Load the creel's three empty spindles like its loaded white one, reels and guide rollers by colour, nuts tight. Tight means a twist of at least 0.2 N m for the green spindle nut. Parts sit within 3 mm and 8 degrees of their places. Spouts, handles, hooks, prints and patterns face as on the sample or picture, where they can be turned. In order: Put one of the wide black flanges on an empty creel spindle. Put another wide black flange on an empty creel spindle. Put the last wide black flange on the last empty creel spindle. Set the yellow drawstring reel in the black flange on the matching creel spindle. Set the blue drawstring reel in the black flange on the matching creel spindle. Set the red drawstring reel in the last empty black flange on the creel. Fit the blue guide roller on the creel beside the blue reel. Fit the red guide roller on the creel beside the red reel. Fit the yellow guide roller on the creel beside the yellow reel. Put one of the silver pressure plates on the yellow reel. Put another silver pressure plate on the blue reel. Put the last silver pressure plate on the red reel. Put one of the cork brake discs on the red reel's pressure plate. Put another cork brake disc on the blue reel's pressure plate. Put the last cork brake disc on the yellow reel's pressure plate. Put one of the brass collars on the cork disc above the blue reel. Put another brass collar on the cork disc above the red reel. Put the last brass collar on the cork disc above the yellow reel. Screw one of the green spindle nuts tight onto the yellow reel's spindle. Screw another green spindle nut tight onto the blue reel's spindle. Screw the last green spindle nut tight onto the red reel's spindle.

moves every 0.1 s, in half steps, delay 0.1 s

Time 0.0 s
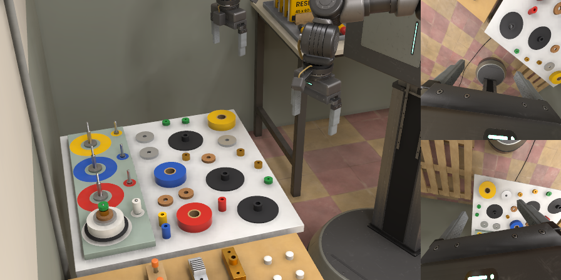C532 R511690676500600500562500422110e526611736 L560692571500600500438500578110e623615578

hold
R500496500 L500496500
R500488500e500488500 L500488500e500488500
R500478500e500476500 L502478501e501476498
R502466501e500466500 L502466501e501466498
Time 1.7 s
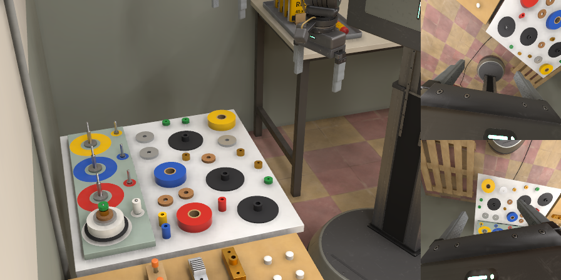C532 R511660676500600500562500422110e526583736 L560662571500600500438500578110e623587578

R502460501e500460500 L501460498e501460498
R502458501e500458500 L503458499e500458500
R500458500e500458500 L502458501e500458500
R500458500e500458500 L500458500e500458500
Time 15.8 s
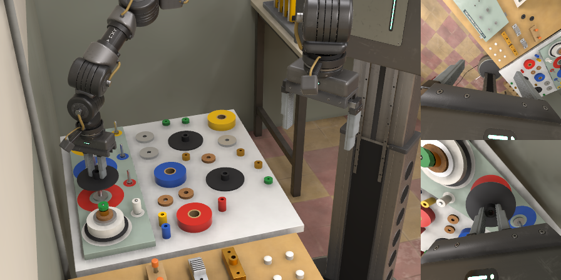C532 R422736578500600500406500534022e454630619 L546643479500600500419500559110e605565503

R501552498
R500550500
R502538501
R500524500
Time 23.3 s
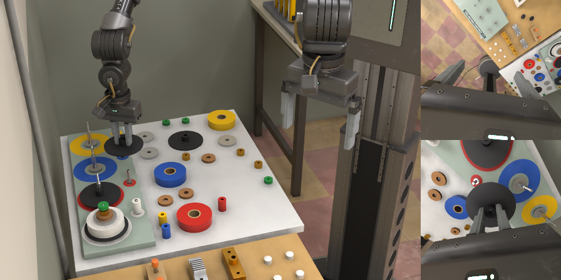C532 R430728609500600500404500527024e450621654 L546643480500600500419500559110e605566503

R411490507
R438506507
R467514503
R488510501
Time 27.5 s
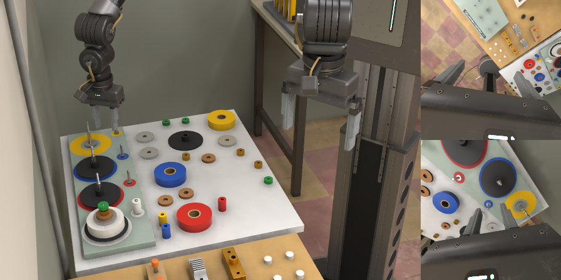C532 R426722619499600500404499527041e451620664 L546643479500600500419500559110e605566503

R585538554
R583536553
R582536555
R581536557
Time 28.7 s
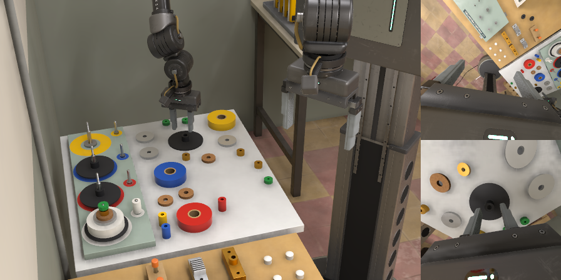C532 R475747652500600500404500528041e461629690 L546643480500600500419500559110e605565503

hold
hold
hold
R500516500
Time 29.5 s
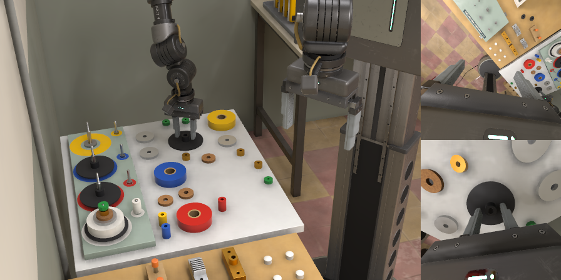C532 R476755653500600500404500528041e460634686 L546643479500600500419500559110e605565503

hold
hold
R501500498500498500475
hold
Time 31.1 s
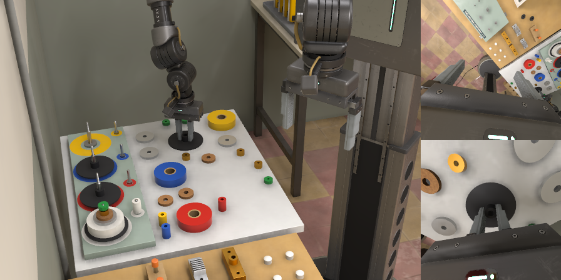C532 R476755653500600500404500527023e459634686 L546643479500600500419500559110e605565503

R467446494
R442440491
R422444490
R410456488
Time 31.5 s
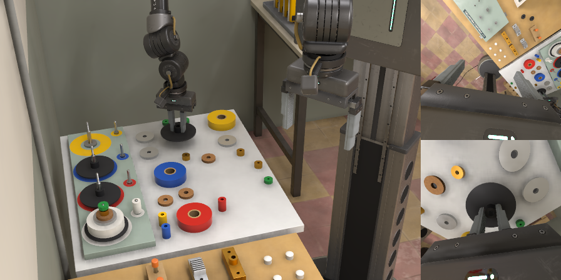C532 R467743651500600500404500527023e462626693 L546643480500600500419500559110e605565503

R404464485
R404470485
R402470486
R402472486
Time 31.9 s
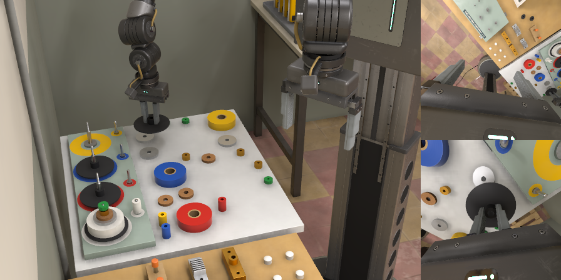C532 R446736649501600500404501527023e461624691 L546643479500600500419500559110e605565503

R403470484
R404472485
R402472486
R403476484e475500438
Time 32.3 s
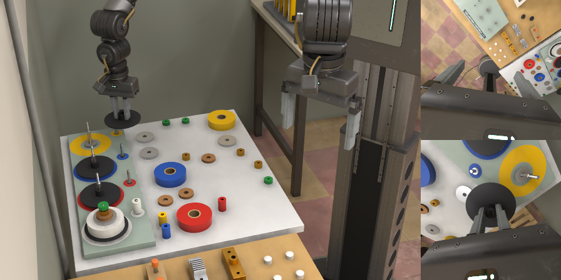C532 R425730646501600500404501527023e457625682 L546643480500600500419500559110e605565503

R409482485499502502500
R419490488
R447504493
R471512494
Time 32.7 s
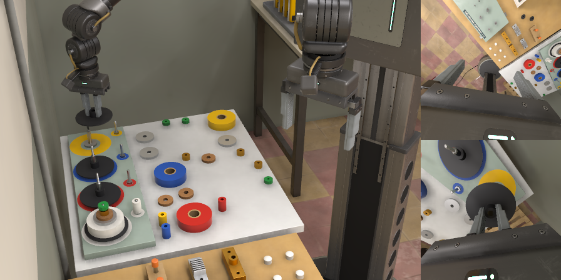C532 R406727643501600499404501528023e452627669 L546643479500600500419500559110e605565503

R489510499
hold
hold
hold
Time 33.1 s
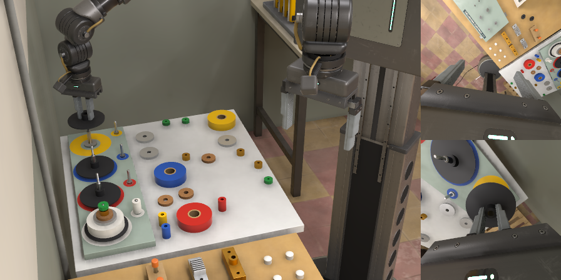C532 R404728643500600500404500527023e452628667 L546643480500600500419500559110e605565503

hold
R500512500
R500524500
R500532500
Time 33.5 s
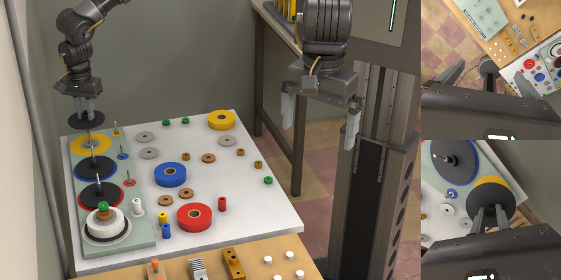C532 R404730643500600499404500527023e452629665 L546643479500600500419500559110e605566503

R500536500
R500542500
R500548500
R502552501
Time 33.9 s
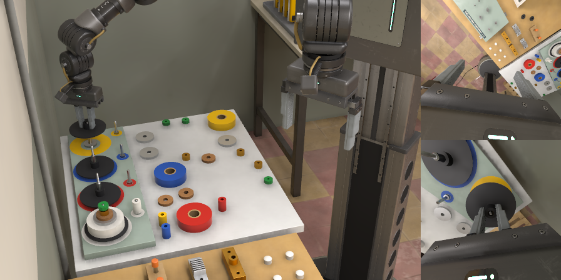C532 R404739643500600500404500528023e452635661 L546643480500600500419500559110e605565503

R500550500
R500538500
R500522500
R500510500
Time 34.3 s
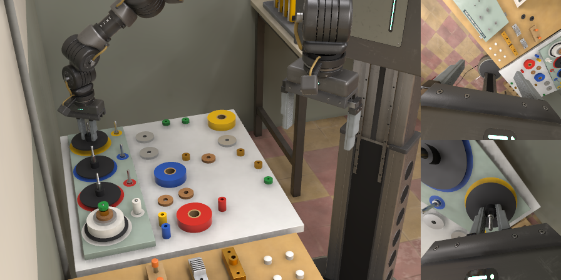C532 R404748643500600500404500528023e453642657 L546643479500600500419500559110e605565503

hold
hold
hold
R500500500500500500511
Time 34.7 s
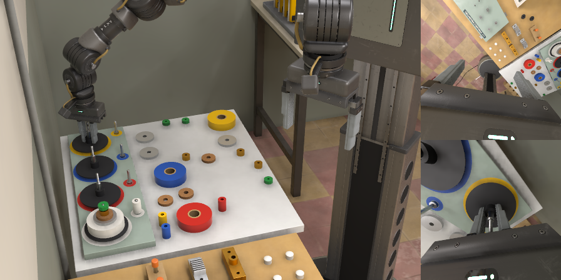C532 R404749643500600499404500527023e453642656 L546643479500600500419500559110e605566503

hold
hold
hold
hold
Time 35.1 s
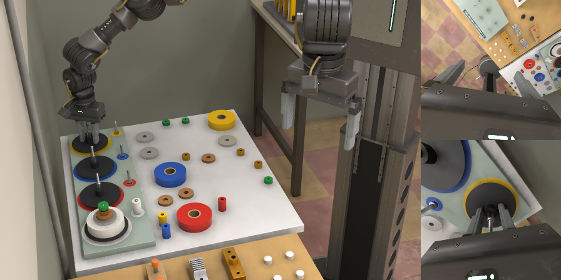C532 R404749643500600499404500527034e453642657 L546643479500600500419500559110e605566503

hold
R500480500500500500540
R500458500500500500540
R502430501500500500540
R502410501500500500540
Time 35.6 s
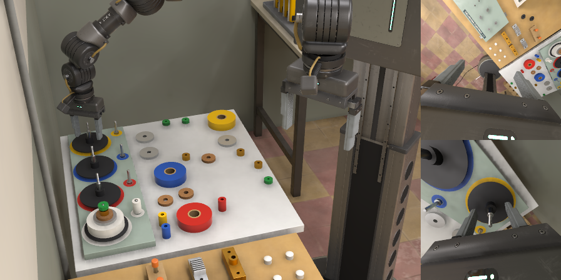C532 R404741642500600500404500527076e452636661 L546643479500600500419500559110e605566503

R502398501500500500532
R508400502
R532420512
R561448522
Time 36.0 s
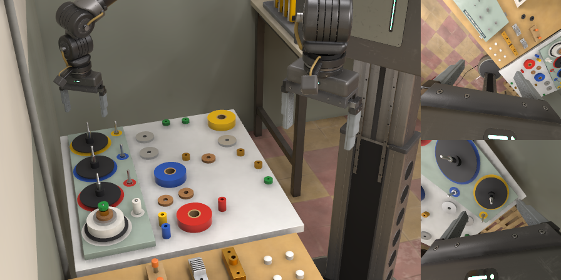C532 R407721643499600500404499527108e453624673 L546643479500600500419500559110e605566503

R583482531501500498500
R595508535
R596522536
R597528534
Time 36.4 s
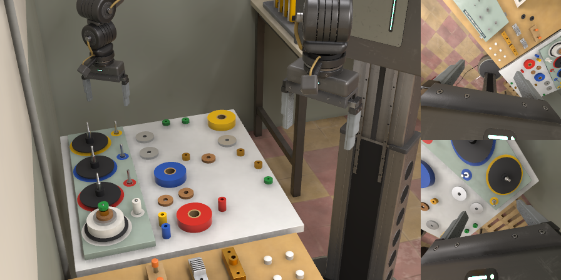C532 R425720650499600500404499527108e460621691 L546643480500600500419500559110e605566503

R597530534
R595528533
R595528535
R596530536
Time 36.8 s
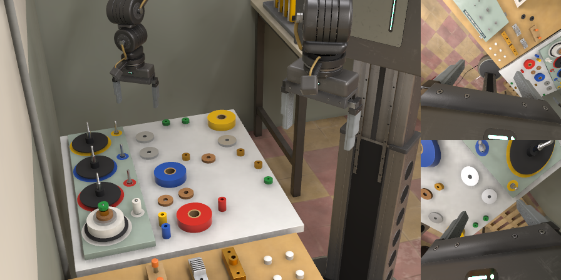C532 R446727658500600500404500527108e467620702 L546643479500600500419500559110e605566503

R595528535e528498537
R595528533e528500532
R594528532
R594528532
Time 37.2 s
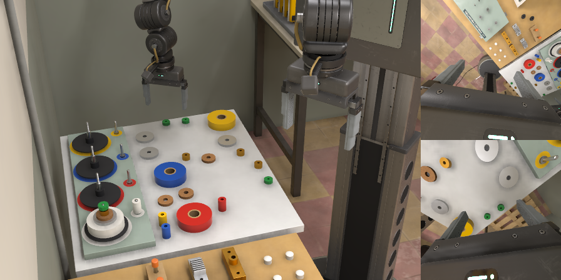C532 R467733665500600500404500528108e472620709 L546643480500600500419500559110e605566503

R595528535e503490504
R595528535500498500500e492490494
R595530535e485502481
R592532531e480514478
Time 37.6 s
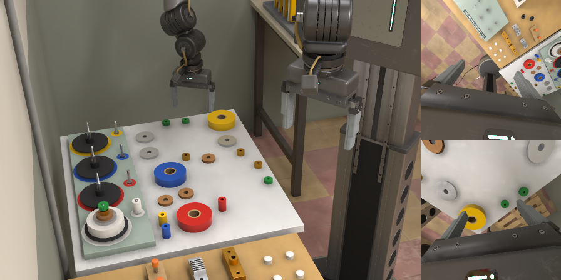C532 R485738671500600500404499527108e472618708 L546643480500600500419500559110e605565503

R585532527e480530474
R570530525
R549526518
R527520509
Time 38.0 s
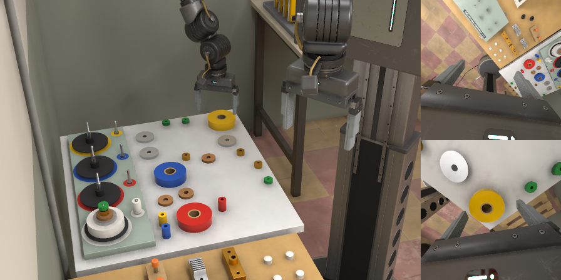C532 R503746678500600500404500527108e467626702 L546643480500600500419500559110e605565503

R513512502
hold
hold
hold
R498518499
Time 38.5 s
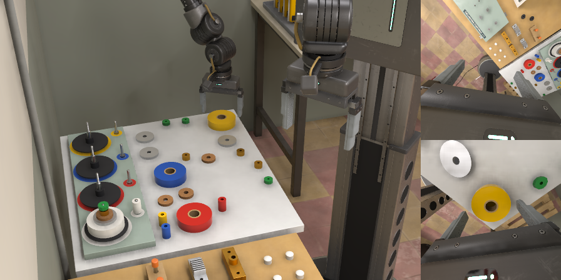C532 R505747678500600500404500527108e467628700 L546643479500600500419500559110e605565503

R500538500
R500542500e497538485
R498532499
R501516503
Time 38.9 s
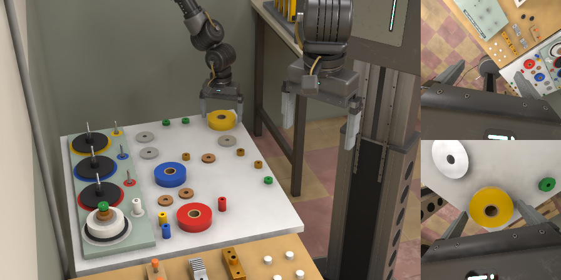C532 R504755678500600500404500527108e466635697 L546643479500600500419500559110e605566503

hold
hold
R500500500500500500475
hold
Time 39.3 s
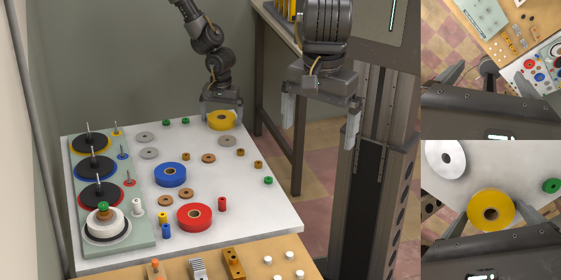C532 R504756678500600500404500527108e466636697 L546643480500600500419500559110e605565503

hold
hold
hold
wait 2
R500500500500500500490
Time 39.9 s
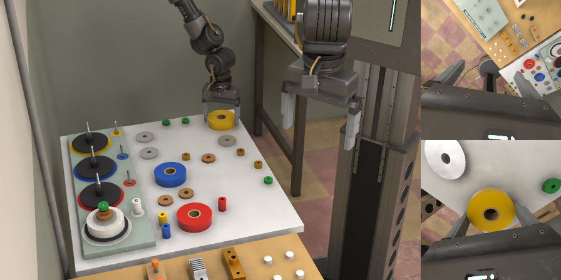C532 R504756678500600500404500527090e466636697 L546643479500600500419500559110e605565503

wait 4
R493482496
R479464492
R453454483
R426454474
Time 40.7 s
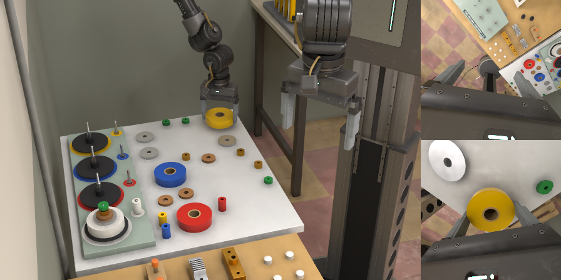C532 R502752677500600500404500527090e466632699 L546643480500600500419500559110e605565503

R409460467
R401468465
R399474464
R399476464
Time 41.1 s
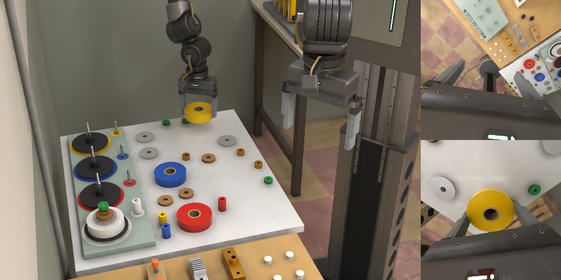C532 R481743670500600500404500527090e468620703 L546643479500600500419500559110e605565503

R399478464
R401478465
R400478463
R400476463
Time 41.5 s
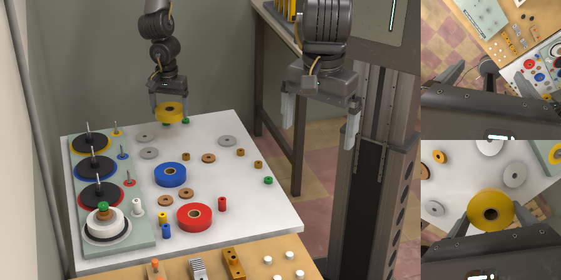C532 R462739663500600500404500527090e467620702 L546643480500600500419500559110e605565503

R400476463
R400478463
R401478465
R399476464
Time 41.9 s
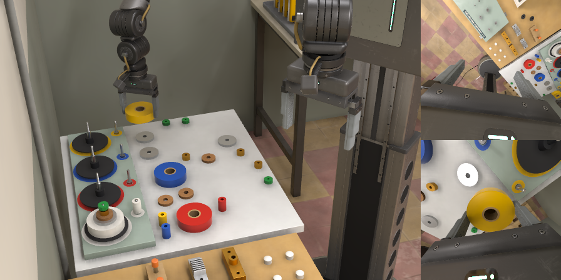C532 R440734655501600500404501527090e463624695 L546643480500600500419500559110e605565503

R398476462
R400480463
R407484466
R417488469
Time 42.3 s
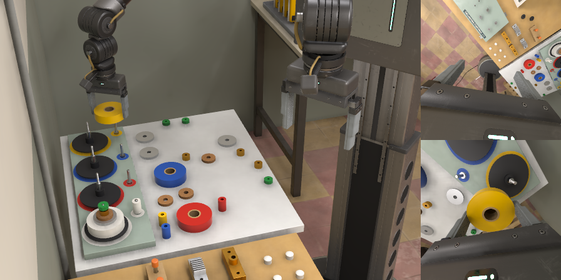C532 R415729647501600499404501527090e456630678 L546643480500600500419500559110e605565503

R439498478
R463506488
R484504496
R496500500
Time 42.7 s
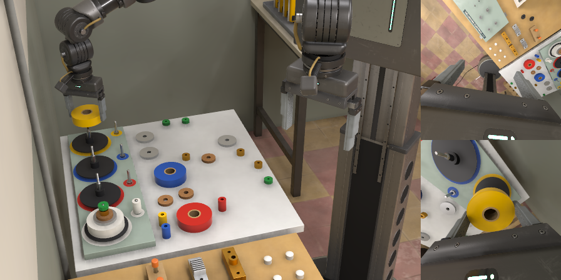C532 R404729642500600500404500527090e453633667 L546643479500600500419500559110e605565503

hold
R502500501500502500500
hold
R500498500
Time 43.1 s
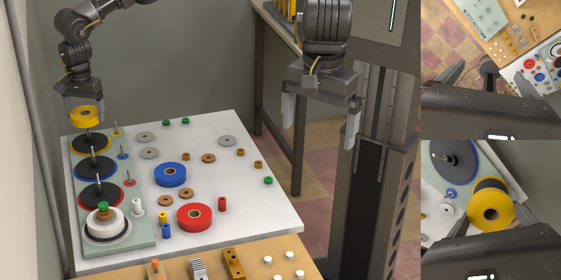C532 R404729643500600500404500527090e453634667 L546643480500600500419500559110e605565503

R500500500
R502510501
R502522501
R502530501
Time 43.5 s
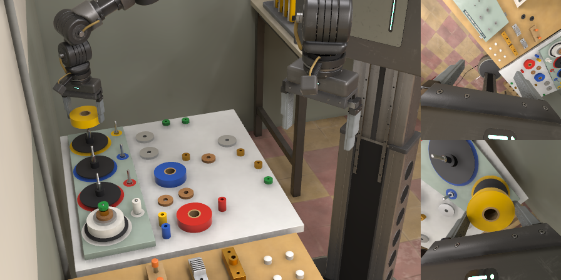C532 R404731643500600500404500528090e453635666 L546643479500600500419500559110e605566503

R500538500
R500546500
R500550500
R501540498
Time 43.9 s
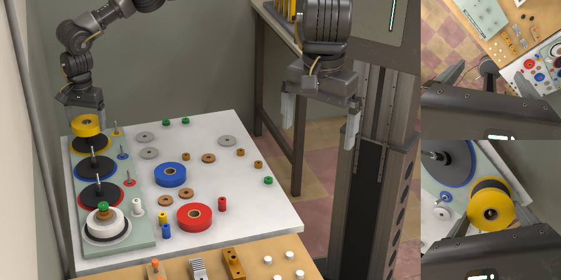C532 R404740643500600500404500528090e453641661 L546643479500600500419500559110e605565503

R500524500
R502510501
hold
R500498500
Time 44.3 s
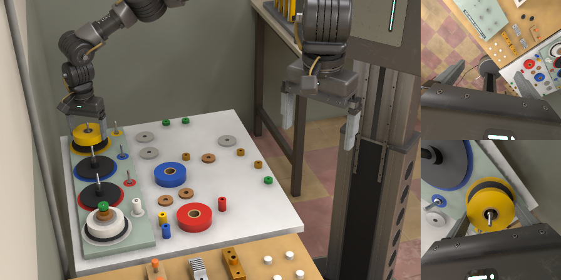C532 R404745643500600500404500527090e454643659 L546643479500600500419500559110e605565503

hold
hold
hold
hold
R502502501
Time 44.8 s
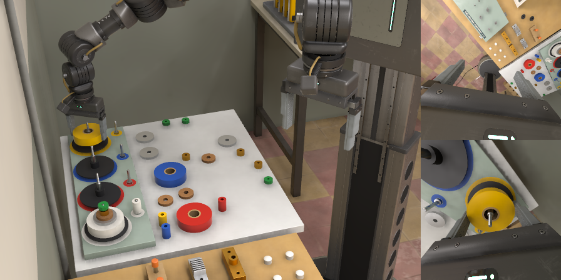C532 R404745643500600500404500528090e454644659 L546643479500600500419500559110e605565503

R502506501
R500510500
R500512500
R500512500
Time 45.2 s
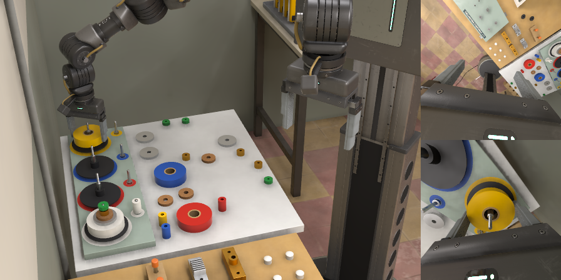C532 R404747643500600500404500527090e454645658 L546643480500600500419500559110e605565503

R501510498
hold
R502500501
hold
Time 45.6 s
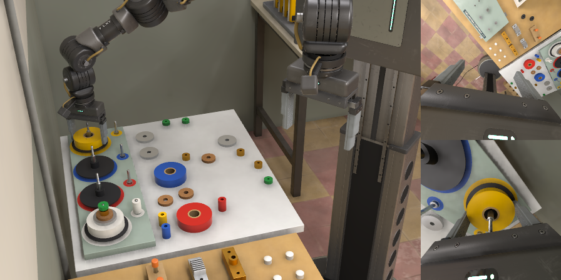C532 R404749642500600500404500527090e454646657 L546643479500600500419500559110e605565503

hold
R500502500500500500510
hold
hold
